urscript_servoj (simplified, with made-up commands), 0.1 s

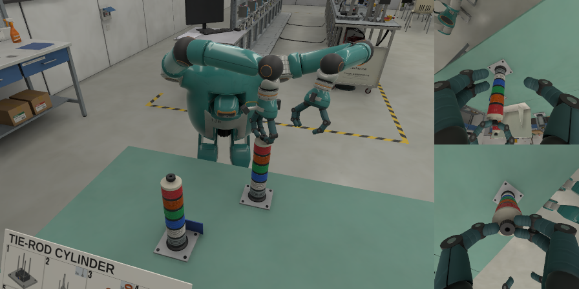R joints 144 20 -101 56 -52 86 40, 519 109 256, 2 0 -100, -93 -36 -2, 21, tips 0 -20 129, 12 19 130, -12 18 131. L joints 149 107 -111 128 -68 72 86, 415 277 236, 22 -26 -94, 76 64 0, 55, tips 0 36 134, 12 -36 135, -12 -35 135. Torso joints 408. Base. Camera 1316 -42 746, -84 0 -54, 0 100 1
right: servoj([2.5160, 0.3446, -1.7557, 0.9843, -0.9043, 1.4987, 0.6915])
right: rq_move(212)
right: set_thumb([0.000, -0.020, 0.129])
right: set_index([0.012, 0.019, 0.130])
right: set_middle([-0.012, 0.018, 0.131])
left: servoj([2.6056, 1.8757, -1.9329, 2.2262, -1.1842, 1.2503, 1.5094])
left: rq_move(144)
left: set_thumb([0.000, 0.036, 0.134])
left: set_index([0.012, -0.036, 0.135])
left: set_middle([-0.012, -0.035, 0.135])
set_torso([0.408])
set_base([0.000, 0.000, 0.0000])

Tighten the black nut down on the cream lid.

right: servoj([2.5190, 0.3392, -1.7626, 0.9776, -0.8975, 1.4982, 0.7401])
right: rq_move(226)
right: set_thumb([0.000, -0.016, 0.129])
right: set_index([0.012, 0.014, 0.130])
right: set_middle([-0.012, 0.017, 0.131])
left: set_thumb([0.000, 0.037, 0.134])
left: set_index([0.012, -0.035, 0.136])
